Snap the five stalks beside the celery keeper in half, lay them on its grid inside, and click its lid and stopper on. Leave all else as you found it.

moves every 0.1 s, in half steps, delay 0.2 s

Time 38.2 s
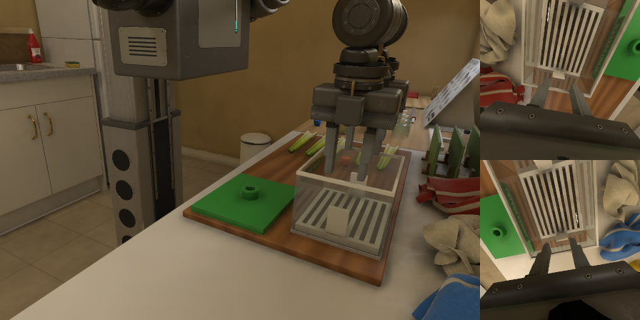C520 R546540364502600502587499451035e505446325 L563540394501600502413500550039e566452450

R511490581503502499500 L513490584e561480578
R511498595503502499500 L516498600496502502500e566484592
R510502606503500499500 L517502610496502502500e565492599
R511500608504500498500 L516500614495500504500e561496605
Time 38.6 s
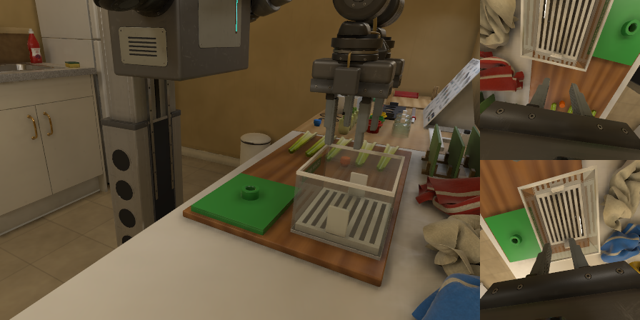C520 R547534377503600502587499450035e509439331 L565534408500600499413501550039e576444463

R511498611505502499500 L515500616497500505500
R510500610 L515500616498502503500
R511500611504502498500 L515500616498502503500
R512500609504500498500e553496584 L517500617496500502500
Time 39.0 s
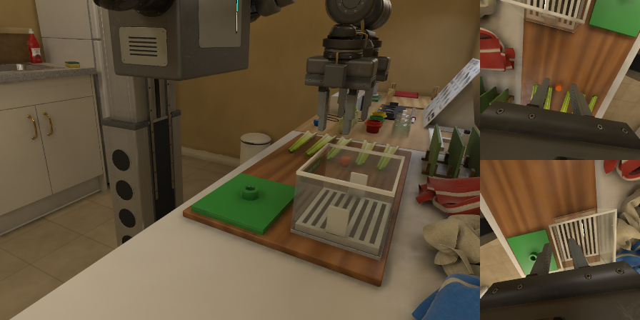C520 R550534402503600505586499449035e525439347 L568535434498600496414500551039e590443490

R511500608504500498500 L517500617496500502500
R510500610504500498500 L516500619496502502500e514500626
R511500611504502498500 L515500616496502502500e506502631
R511500611505502499500 L515502616498502503500e498506633
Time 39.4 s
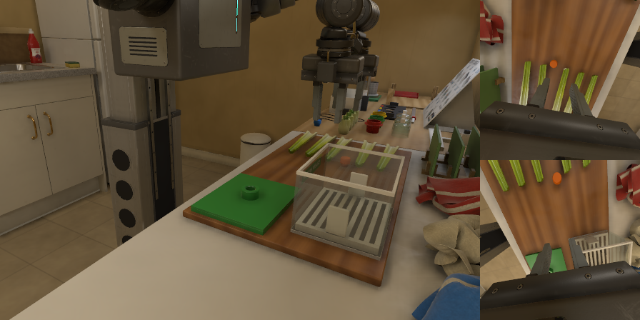C520 R551535421505600507586499449035e533439361 L571535454497600493414500551039e595444508

R511508608 L515510613498500503500e493520635
R511522604504500498500 L515522609496500502500e484530630
R510546594504500498500 L514546599496500502500e482546617
R508568581504502498500 L513568589498502503500
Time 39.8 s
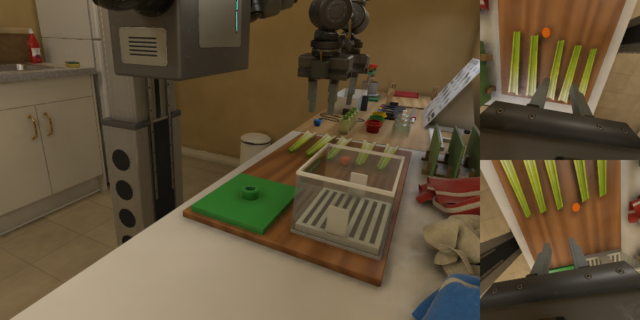C520 R554536446506599509586500448035e542442384 L575537480494599490414500552039e594447542

R506586569 L510584573
R506590557 L509588559499500502500
R504576540503500499500 L505578542
R504554525 L504556528498500499500
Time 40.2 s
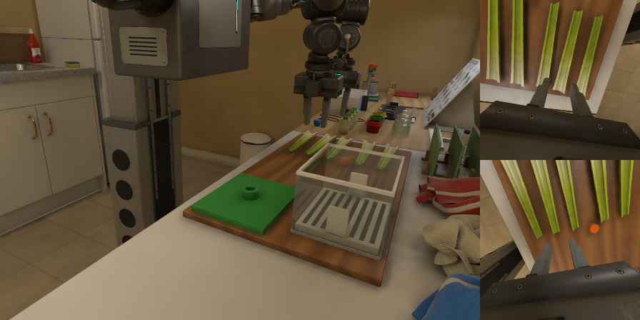C520 R555550460507599511585500447035e545451396 L577550494492599489415499552039e591457556

R501528510 L500528512
R499510502501500498500
L498500499
R498500499
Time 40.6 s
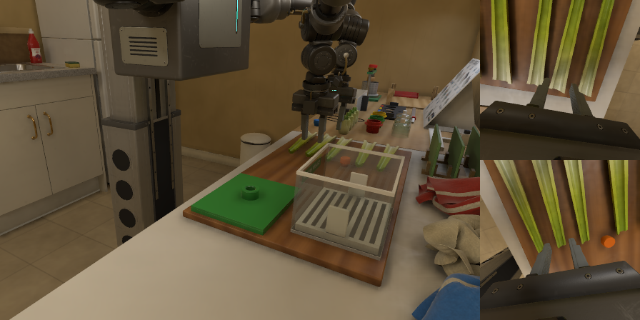C520 R556560464507599512585500447035e547462402 L577560500492599488415500553039e589466563

hold
R499508502 L502506501
R501524503e502528501 L502522501
R501536503e503548499 L502534501e503518490
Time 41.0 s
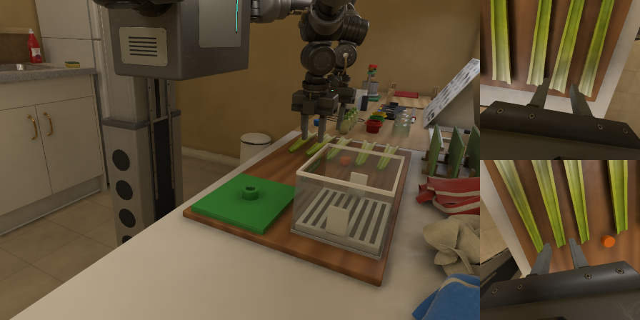C520 R556560464507599512585500447035e547462402 L577560500493599488415500552039e589466563

R502542501e504554498 L502540501
R502536501e499546497 L502534501
R500526500e499536497 L500524500
R500512500500500500482e499528497 L500512500500500500490
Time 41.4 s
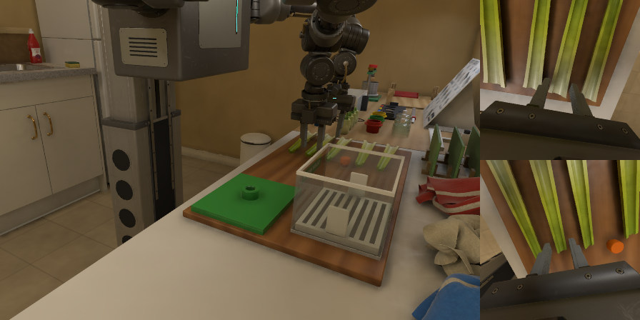C520 R556568465507599512585500447035e547472402 L578568500492599488415500552039e589470562

R498506499e499514497 L500506500
hold
hold
hold
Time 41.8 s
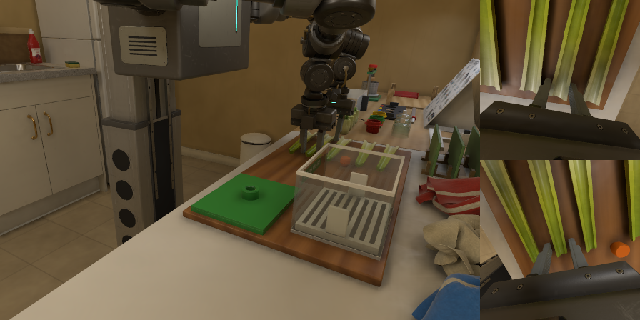C520 R556569465507599512585500447026e547475401 L578569500492599488415500552034e590471562

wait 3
R500482500 L500484500
R499462497 L499464495500498500500
R496434475500506500500 L495434474500494500500
R490414450501512498500 L490414450500488500500
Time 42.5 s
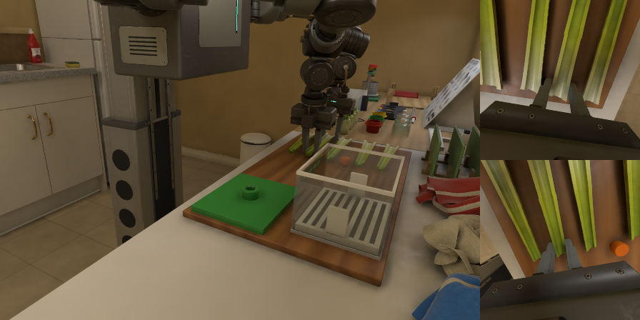C520 R556566465507599511585500447021e547473401 L578566500492599488415500552034e589470562

R487402432501516498500 L487402432500482500500
R484404428500520500500 L486404429500480500500
R484416437500522500500e483430439 L486414441500478500500e510430443
R482434455500522500500e481432457 L487434462500476500500e502440462
